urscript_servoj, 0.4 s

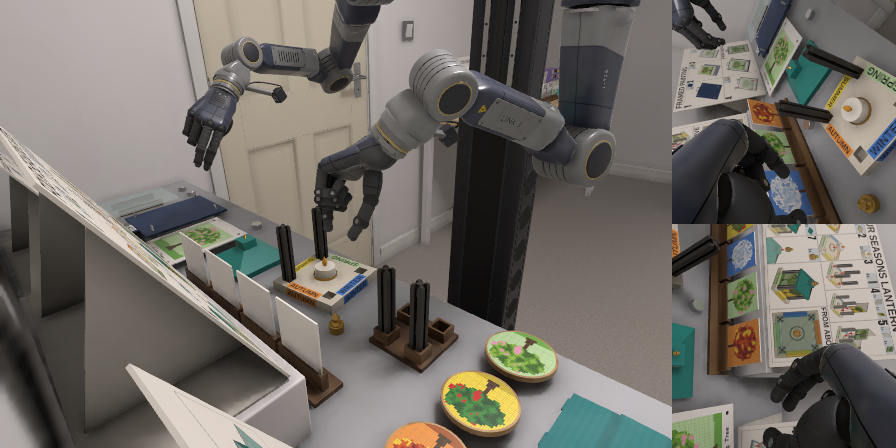R joints -72 -50 84 111 65 -52 -58, 430 -363 989, 38 -27 -88, 67 74 6, 22, tips 15 28 124, 24 65 125, 6 65 125, -10 40 66, -21 39 59. L joints -12 6 -9 107 26 -76 -75, 428 7 945, 45 3 -89, -3 100 2, 19, tips 15 -23 124, 15 -71 125, 6 -43 74, -10 -41 65, -22 -40 58. Torso joints 684. Base. Camera 814 391 1204, -63 -65 -42, -69 72 -6
servoj([-1.2565, -0.8804, 1.4607, 1.9375, 1.1396, -0.9124, -1.0158]) # right
rq_move(196) # right
set_thumb([0.015, 0.028, 0.124]) # right
set_index([0.024, 0.065, 0.125]) # right
set_middle([0.006, 0.065, 0.125]) # right
set_ring([-0.010, 0.040, 0.066]) # right
set_little([-0.021, 0.039, 0.059]) # right
servoj([-0.2022, 0.1041, -0.1498, 1.8665, 0.4524, -1.3322, -1.3072]) # left
rq_move(205) # left
set_thumb([0.015, -0.023, 0.124]) # left
set_index([0.015, -0.071, 0.125]) # left
set_middle([0.006, -0.043, 0.074]) # left
set_ring([-0.010, -0.041, 0.065]) # left
set_little([-0.022, -0.040, 0.058]) # left
set_torso([0.684])
set_base([0.000, 0.000, 0.0000])

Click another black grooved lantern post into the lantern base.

servoj([-1.2564, -0.8805, 1.4607, 1.9363, 1.1405, -0.9117, -1.0172]) # right
set_little([-0.021, 0.039, 0.060]) # right
servoj([-0.0428, 0.0761, -0.0263, 1.8802, 0.5965, -1.4973, -1.5830]) # left
rq_move(203) # left
set_index([0.015, -0.070, 0.125]) # left
set_middle([0.006, -0.043, 0.073]) # left
set_ring([-0.010, -0.040, 0.065]) # left
set_little([-0.021, -0.039, 0.060]) # left
set_base([0.000, 0.000, -0.0001])
